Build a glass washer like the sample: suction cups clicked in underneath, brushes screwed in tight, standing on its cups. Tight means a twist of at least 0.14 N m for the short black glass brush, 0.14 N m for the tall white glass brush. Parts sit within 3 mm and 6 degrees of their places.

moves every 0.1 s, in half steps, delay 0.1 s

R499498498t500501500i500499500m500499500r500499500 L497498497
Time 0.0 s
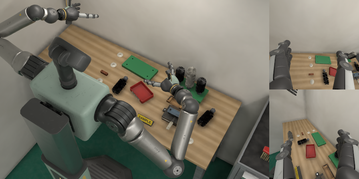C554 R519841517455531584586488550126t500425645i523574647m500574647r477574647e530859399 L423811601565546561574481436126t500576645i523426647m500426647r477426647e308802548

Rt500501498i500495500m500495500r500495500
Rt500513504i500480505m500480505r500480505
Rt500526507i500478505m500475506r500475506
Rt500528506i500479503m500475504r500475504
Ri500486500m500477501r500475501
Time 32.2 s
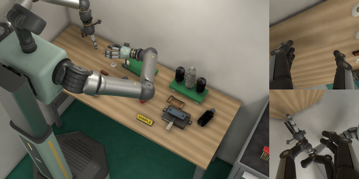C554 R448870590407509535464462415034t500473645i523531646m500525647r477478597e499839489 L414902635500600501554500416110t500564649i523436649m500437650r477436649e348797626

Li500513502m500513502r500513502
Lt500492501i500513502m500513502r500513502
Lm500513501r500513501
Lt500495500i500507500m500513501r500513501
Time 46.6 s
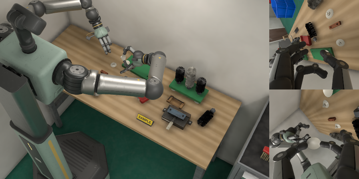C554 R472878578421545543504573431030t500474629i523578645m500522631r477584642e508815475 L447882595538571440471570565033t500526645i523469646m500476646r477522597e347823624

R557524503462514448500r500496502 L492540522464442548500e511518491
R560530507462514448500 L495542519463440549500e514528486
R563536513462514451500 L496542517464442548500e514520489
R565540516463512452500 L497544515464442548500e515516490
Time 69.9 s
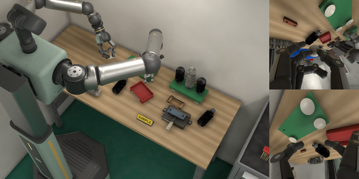C554 R498899576464593508528519406056t500463634i523601631m500536636r477600631e506804502 L450884587536569437593469519011t500517646i523469646m500489643r477522597e350810625

R463462505498528548500 L505494503432452540500
R460464505498526548500t500499500 L504496502429456540500
R458464503498526548500i500503497r500502498 L503496500428458541500
R457466504497524549500 L499496496428462541500
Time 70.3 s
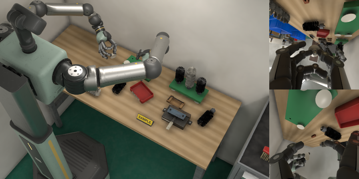C554 R489891577437575518499523403056t500463634i523600631m500536636r477599633e507809498 L452882588544544422581519556011t500517646i523469646m500489643r477522597e348825623

R455466506497522549500 L498498494428464541500
R453466505497522549500r500503498 L496498493423466542500
R450468505497520549500 L497496490421470539500
R447470508495518551500r500504496 L497496490421474536500
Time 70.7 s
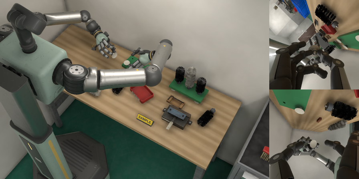C554 R480883579418549529475515404056t500462634i523601631m500536636r477598633e507817492 L453881588556515419550571549011t500517646i523469646m500489643r477522597e343842617

R444472510497516549500r500503497 L500494490421476534500
R445478512498512538500 L501492492430480529500
R454484510500506518500 L499492496450486521500
R468490508 L500492500470492511500
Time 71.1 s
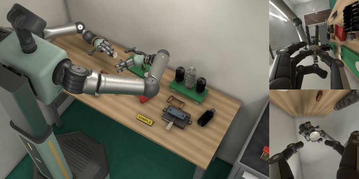C554 R469877581410520538461501408056t500462634i523600631m500536636r477602630e504829485 L453879586570488430522597506011t500517646i523469646m500489643r477522597e336860605

L500496500487498503500
R496498501500500500500
hold
R496498498
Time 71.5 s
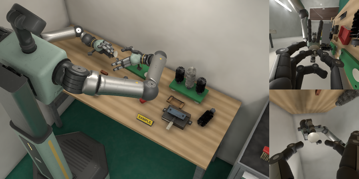C554 R465876582410518539460500408056t500462634i523600631m500536636r477602629e503832484 L454878587573482434518598493011t500517646i523469646m500489643r477522597e335864601

hold
hold
R494500499 L496498498
L496498498
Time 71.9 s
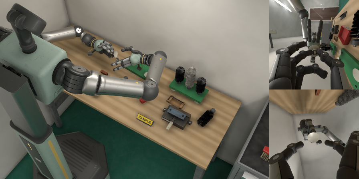C554 R465876582410518539460500408056t500462634i523600631m500536636r477602629e503832484 L454878587573482434518598493011t500517646i523469646m500489643r477522597e335864601

R496500498
L496496498
hold
R494498499t500502498i500502498m500498498
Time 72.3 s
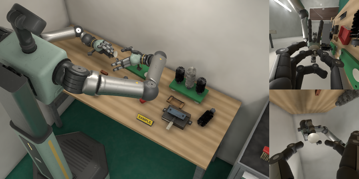C554 R465876582410518539460500408056t500462634i523600631m500536636r477602629e503832484 L453878587573482434518598493011t500517646i523469646m500489643r477522597e335864601

R482502507499500496500t500503499m500497499
R470504511495500491500t500504499i500500499m500494499r500497503
R469504513496502493500t500502497i500503497m500499497r500501500
R474502509t500501500i500503497m500498499r500499500
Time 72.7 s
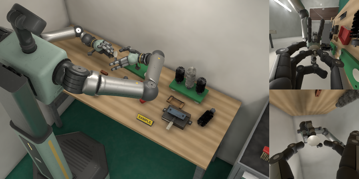C554 R461877584410522539460500408049t500465633i523598633m500532635r477602630e503833484 L453878587573482434518598493011t500517646i523469646m500489643r477522597e335864601

R483502504t500503500i500501499m500495498r500498502
R490502503t500499500i500504496m500501500r500501499
Rt500501500i500504497m500498499
R497498500t500499499i500503498m500503499
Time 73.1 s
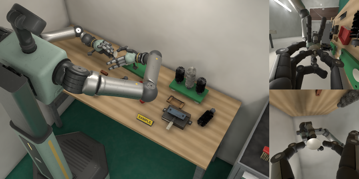C554 R458878585411522539460500408046t500466631i523598634m500530633r477599632e502834484 L453878587573482434518598493011t500517646i523469646m500489643r477522597e335864601

Ri500504496r500504497
hold
Ri500504497r500502498
Rm500501500
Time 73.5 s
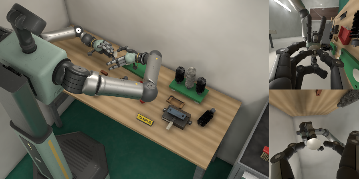C554 R458878585411522539460500409049t500466631i523599633m500532632r477602629e502834484 L453878587573482434518598493011t500517646i523469646m500489643r477522597e335864601

hold
R500498500i500501499
hold
hold
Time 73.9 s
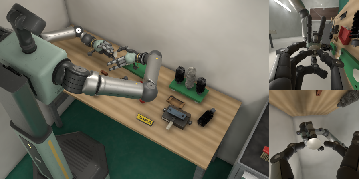C554 R458878585411522539460500409049t500466631i523603629m500533632r477603629e502834484 L453878587573482434518598493011t500517646i523469646m500489643r477522597e335864601

R496498498
hold
R496498498499500498500t500503498m500497499
R496496498499500496500t500506498m500493499
R496496498499502496500t500510499m500490499
Rt500509499m500489499
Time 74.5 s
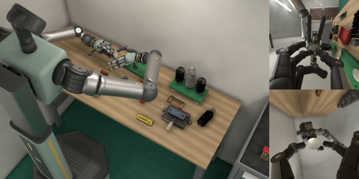C554 R458878585411524539459500409042t500469629i523602629m500529631r477603629e503834484 L453878587573482434518598493011t500517646i523469646m500489643r477522597e335864601

Rt500506500m500495500
Rt500499500m500499500
Rt500500499i500499501m500496498r500499501
Rt500502498i500495504m500494497r500495504
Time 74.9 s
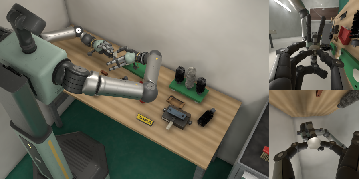C554 R458878585412525540459500409033t500473629i523602629m500524631r477603629e503834483 L453878587573482434518598493011t500517646i523469646m500489642r477522597e335864601

Rt500503498i500494505m500494497r500494505
Rt500505498i500494505m500493497r500494505 Lt500503499m500498499
Ri500494505r500494505
Ri500494505m500492497r500494505 Lt500503499m500498499
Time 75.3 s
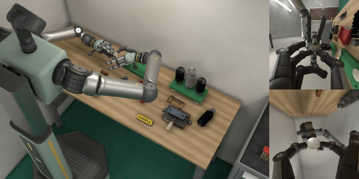C554 R458878585412525540459500409031t500474629i523597634m500522630r477597634e503834483 L453878587573482434518598493013t500518646i523469646m500487642r477522597e335864601

Rt500505498i500493505r500493505 Lt500503499m500498499
Rr500494504 Lt500505500m500498499
Lt500506500m500495502
Ri500497502r500496502 Lt500506500m500495502
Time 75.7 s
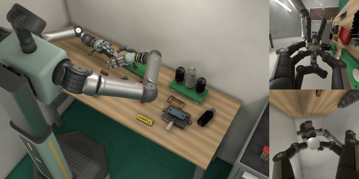C554 R458878585412525540459500409031t500474629i523589640m500522630r477589640e503834483 L453878587573482434518598493020t500522645i523469646m500485641r477522597e335864601

Ri500496502r500496502 Lt500503500m500495502
Rr500496502 Lm500496501
Rr500495502 Lm500497501
Ri500496502r500495502
Ri500496502r500495502 Lm500499501
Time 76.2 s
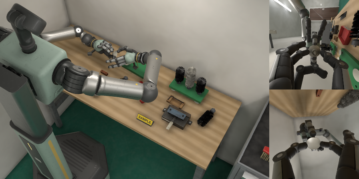C554 R458878585412525540459500409031t500474629i523585642m500522630r477582643e503834483 L453878587573482434518598493030t500526645i523469646m500479644r477522597e335864601

hold
R511494494t500509496m500487494r500500501
R534490488t500511495m500483492r500501500 Lm500499501
R561488483489500499500t500512495i500499500m500482491
R583486484469502497500t500513495m500481491 Lm500499501
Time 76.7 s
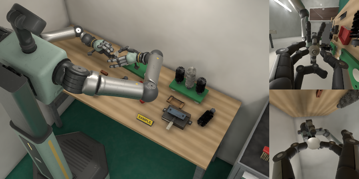C554 R462877584412525540459500409031t500474629i523581644m500522630r477580644e503832483 L453878587573482434518598493031t500526645i523469646m500478645r477522597e335864601

R588486487450504492500t500514494i500499500m500480490r500499500 Lm500499501
R578494491436506488500i500499501e509410583 Lm500499501
R563502498431510482500e500404585 Lm500499501
R552508504432514473500i500498501r500499501e492414584
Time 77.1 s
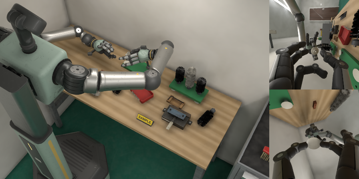C554 R480876581414540532455472415030t500474629i523580644m500522630r477579644e506818494 L454878587573482434518598493032t500526645i523469646m500476646r477522597e335864601

R540518511435518465500e485428577 L496498498
R531524521441520460500e477438576
R521530529449522457500e474450573
R512536537455526452500e472470567
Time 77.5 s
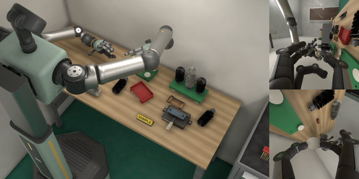C554 R490880583430570516436450442030t500474629i523578645m500522630r477579645e504802509 L453878587573482434518598493033t500526645i523469646m500476647r477522597e335864601

R503540544464528450500e468488562
R495542551471530449500
R488546554478530448500
R480548558484530449500
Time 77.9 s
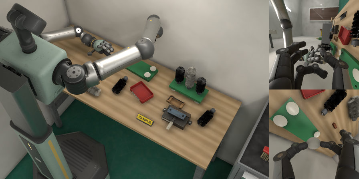C554 R493890593462592504411465471030t500474629i523578645m500522630r477578645e498798522 L453878587573482434518598493033t500526645i523469646m500476647r477522597e335864601

R470550561490528454500
R459554567495522463500
R456552557497514474500
R462540536500506487500
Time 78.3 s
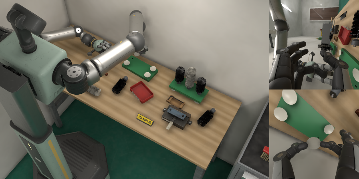C554 R488901607495600500400495492030t500474629i523578645m500522630r477578645e486802538 L453878587573482434518598493033t500526645i523469646m500476647r477522597e335864601

R476526518
R490510503
hold
hold
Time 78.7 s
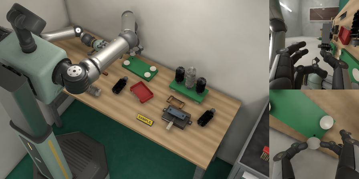C554 R483908612500600499400500495030t500474629i523578645m500522630r477578645e479807544 L453878587573482434518598493033t500526645i523469646m500476647r477522597e334864601

hold
hold
hold
R502498496
hold
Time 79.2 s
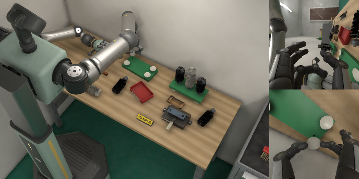C554 R483908612500600500400500495030t500474629i523578645m500522630r477578645e479807544 L453878587573482434518598493033t500526645i523469646m500476647r477522597e334864601

hold
R497498497
hold
R497500497
R495510497
R492520496
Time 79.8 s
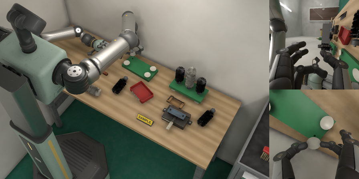C554 R483908612500600500400500495030t500474629i523578645m500522630r477578645e479807544 L453878587573482434518598493033t500526645i523469646m500476647r477522597e334864601

R493520495
R496516495
R497510497
R499506498
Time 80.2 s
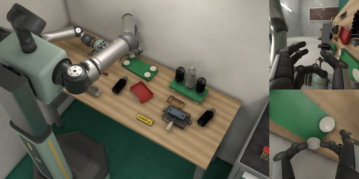C554 R482912612500600500400500495030t500474629i523578645m500522630r477578645e478809544 L453878587573482434518598493033t500526645i523469646m500476647r477522597e334864601

hold
R497500497
R497502497
R500506497
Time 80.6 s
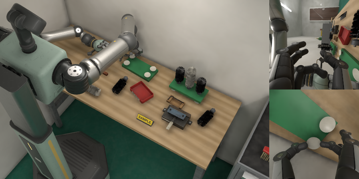C554 R482913612500600500400500495030t500474629i523578645m500522630r477578645e478810545 L453878587573482434518598493033t500526645i523469646m500476647r477522597e334864601

R500506497
R497506497
R497504497
hold
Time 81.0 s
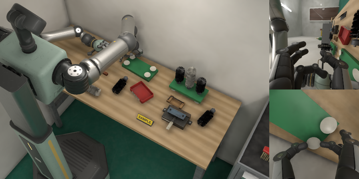C554 R482915612500600500400500495030t500474629i523578645m500522630r477578645e477811545 L453878587573482434518598493033t500526645i523469646m500476647r477522597e334864601

hold
R497502497
R497508497
R497514497
R497518497
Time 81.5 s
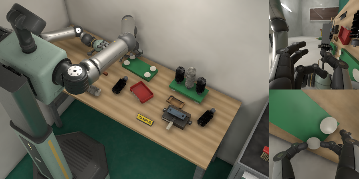C554 R482915612500600500400500495031t500474629i523578645m500523630r477578645e477812545 L453878587573482434518598493033t500526645i523469646m500476647r477522597e335864601

R497524497
R497530497
R497530497
hold
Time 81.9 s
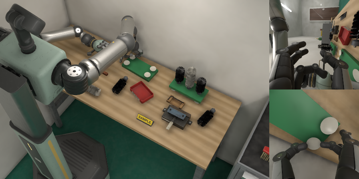C554 R482916612501600500400501495031t500474628i523578645m500523629r477578645e476813545 L453878586573482434518598493033t500526645i523469646m500476647r477522597e335864601

hold
R497524497
R497512497
R497500497
R497494497
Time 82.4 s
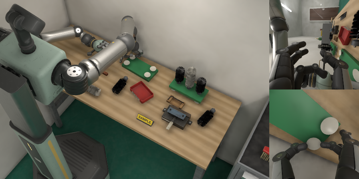C554 R482916612501600500400501495031t500474627i523578645m500523628r477578645e476813545 L453878586573482434518598493033t500526645i523469646m500476647r477522597e335864601

R497490497
R497490497
Rm500479488r500500499
hold
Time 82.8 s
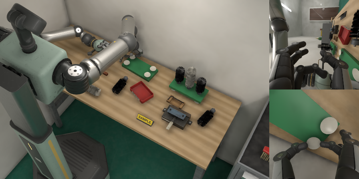C554 R482915612500600500400500495030t500474630i523578645m500522631r477578645e477812545 L453878587573482434518598493033t500526645i523469646m500476647r477522597e334864601

hold
R497496497
Rt500510495m500485492
R497498497t500503499m500495498
R497500497t500499500m500501500
hold
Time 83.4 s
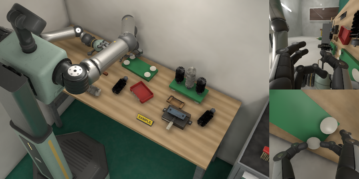C554 R482915612500600500400500495030t500474630i523578645m500522631r477578644e478811545 L453878587573482434518598493033t500526645i523469646m500476647r477522597e334864601

R499500496t500499500
Rt500498500m500502500
R499492496501500502500t500496500i500502499m500504500r500501500
R498470491502504506500t500494500i500513493m500507500r500512494
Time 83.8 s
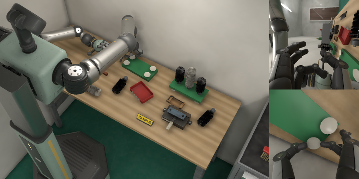C554 R482915612500600500400500495033t500473630i523578645m500524631r477578644e477812545 L453878587573482434518598493033t500526645i523469646m500476647r477522597e334864601

R499448483506514511500t500491502i500514492m500509502r500517491
R497436468515530524500t500492504i500514492m500509505r500516490e577474426
R497432458522544536500i500513491r500512491
R498432450524552542500i500510492r500505496
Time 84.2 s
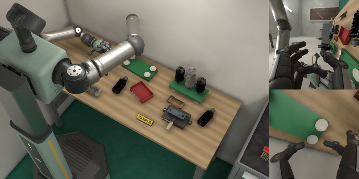C554 R481904608488599509401487510051t500465632i523594637m500534634r477595635e488807535 L453878587573482434518598493033t500526645i523469646m500476647r477522597e335864601

R495436447524552545500i500507494m500501501r500504497
R492438447526552544500r500504497
R490438446526552544500r500504496
R490438444526552544500r500504496
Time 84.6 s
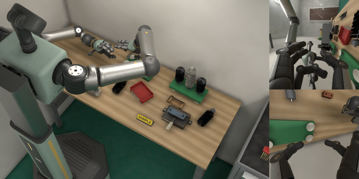C554 R480890598467587536421453540056t500463634i523602630m500536636r477599633e505810503 L453878587573482434518598493033t500526645i523469646m500476647r477522597e335864601

R489438442524550542500
R487434441524548542500
R487434443522544539500
R490448456516534529500
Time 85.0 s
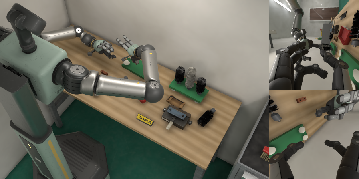C554 R478876585461567564458426552055t500463634i523602630m500536636r477598633e508813469 L453878586573482434518598493033t500526645i523469646m500476647r477522597e335864601

R491464474512522518500
R494480489
hold
hold
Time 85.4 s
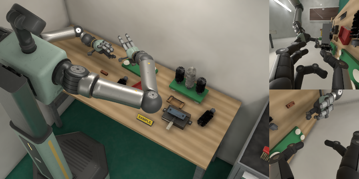C554 R477869581464558573474418551055t500463634i523602630m500536636r477598633e505810453 L453878586573482434518598493033t500526645i523469646m500476647r477522597e335864601

hold
hold
R497498497500500500500
R496500498
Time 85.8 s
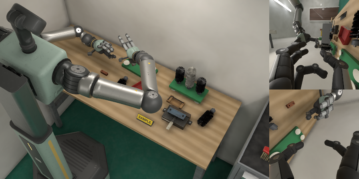C554 R477869581463557573474418551055t500463634i523602630m500536636r477598633e505810453 L453878586573482434518598493033t500526645i523469646m500476647r477522597e335864601

R496500501
R496500501
hold
hold
hold
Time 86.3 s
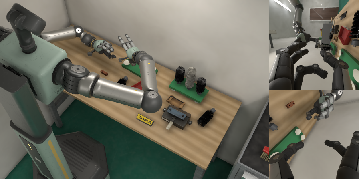C554 R477869581463557573474418551055t500463634i523602630m500536636r477598633e505811454 L453878587573482434518598493033t500526645i523469646m500476647r477522597e335864601

B500496500
B500484500
B501469500
B501457499
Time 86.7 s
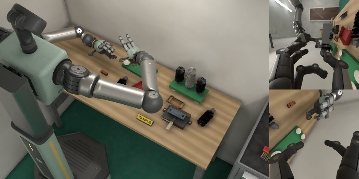C554 R479869579464558573474419552055t500463634i523602630m500536636r477598633e508811452 L456878585573481434518598493033t500526645i523469646m500476647r477522597e337864599

B501449499
B500446499
B500450499
B500459499
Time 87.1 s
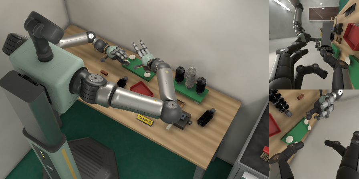C554 R500870566463557573475418551055t500463634i523602630m500536636r477598633e525811441 L476878572573482434517598493033t500526645i523469646m500476647r477522597e355864588

B501472500
B501488500
hold
hold
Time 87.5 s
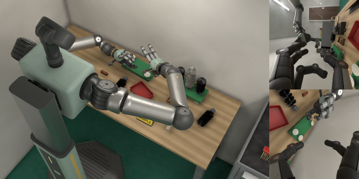C554 R509869560463557573475418551055t500463634i523602630m500536636r477598633e536811434 L485878566573482433518598493033t500526645i523469646m500476647r477522597e366864581

hold
hold
hold
hold
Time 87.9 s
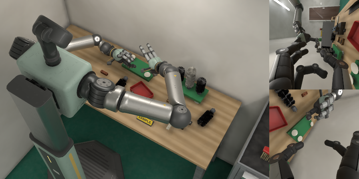C554 R507869561464558573474418552055t500463634i523602630m500536636r477598633e536811434 L484878567572482433518598493033t500526645i523469646m500476647r477522597e366864582

hold
hold
hold
R495514512500486490500 L483494496t500501500i500506500m500499500r500495515
